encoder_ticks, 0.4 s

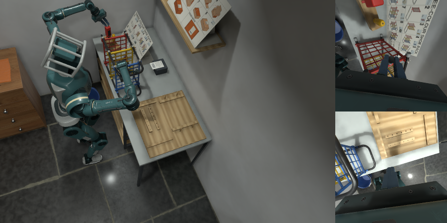R joints 111 24 -99 112 -83 91 -91, 403 -73 353, 19 -15 -97, -6 -99 14, 0. L joints 59 101 -52 94 111 -66 69, 423 542 377, 52 -19 -83, 81 -18 56, 15. Torso joints 426. Base. Camera 48 -1069 1854, 31 41 -86, 91 -39 14
3315,2324,926,3328,1099,3085,1010,0,2717,3198,1451,3115,3316,1300,2828,15,426,0,0,2048

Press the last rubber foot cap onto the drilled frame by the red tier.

3321,2159,978,3200,1104,3067,1038,0,2719,3218,1372,3042,3515,1240,2721,12,427,0,0,2048
